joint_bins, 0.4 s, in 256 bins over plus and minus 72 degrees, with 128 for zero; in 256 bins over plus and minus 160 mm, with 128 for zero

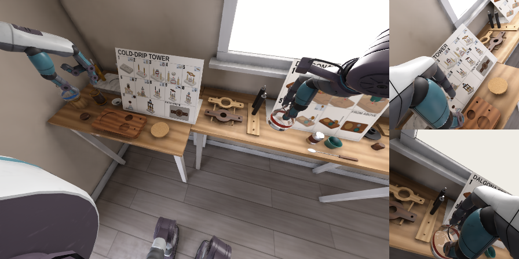R joints 105 55 -64 138 56 -99 77, 594 -159 245, 0 1 -100, 100 -7 0, 37, tips 23 28 153, 30 84 155, 5 86 154. L joints -6 62 69 136 92 -88 3, 420 478 293, 0 0 -100, -94 35 0, 22, tips 21 -29 154, 22 -87 155, 9 -55 93. Torso joints 379. Base. Camera 220 24 556, 52 20 -83, 35 -94 0

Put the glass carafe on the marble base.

128 128 128 128 128 128 128 48 128 128 128 128 128 128 128 128 128 128 128 128 128 128 128 128 46 128 128 128 128 128 128 128 128 128 128 130 165 151
